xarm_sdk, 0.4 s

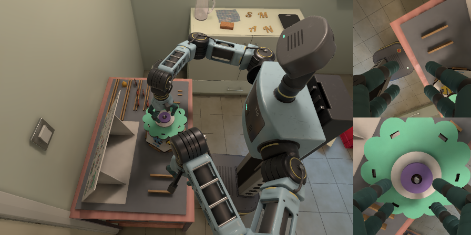R 469 -30 216, 0 -2 -100, -81 -58 1, 51, tips 19 -34 131, 19 34 131, -19 34 131, -19 -34 131. L 361 252 306, 0 0 -100, 91 -41 0, 33, tips 19 25 131, 19 -25 131, -19 -25 131, -19 25 131. Base. Camera 370 440 936, 5 -54 -84, -100 -8 0
right.set_servo_cartesian([469.4, -29.9, 215.7, 179.5, -1.0, -54.2])
right.set_gripper_position(392)
right.move_thumb(18.9, -33.8, 130.6)
right.move_index(18.6, 33.9, 130.9)
right.move_middle(-18.6, 34.4, 131.0)
right.move_ring(-18.6, -33.7, 130.8)
left.set_servo_cartesian([360.5, 252.0, 305.9, -180.0, 0.1, 65.8])
left.set_gripper_position(251)
left.move_thumb(18.6, 24.7, 131.0)
left.move_index(18.6, -24.5, 131.3)
left.move_middle(-18.6, -25.2, 131.1)
left.move_ring(-18.6, 24.7, 130.8)
base.move(0.0, 0.0, 0.0)

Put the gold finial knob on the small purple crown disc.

right.set_servo_cartesian([468.5, -31.2, 216.0, 179.5, -0.9, -54.2])
right.set_gripper_position(394)
right.move_thumb(18.9, -34.3, 130.6)
right.move_index(18.6, 34.7, 131.0)
right.move_middle(-18.6, 34.0, 131.0)
right.move_ring(-18.6, -34.1, 130.8)
left.set_servo_cartesian([359.5, 250.6, 306.5, -180.0, -0.1, 65.8])
left.set_gripper_position(253)
left.move_thumb(18.6, 24.4, 131.1)
left.move_index(18.6, -24.8, 131.3)
left.move_middle(-18.6, -25.4, 131.1)
left.move_ring(-18.6, 24.0, 130.4)
base.move(-8.1, -45.8, 9.6)
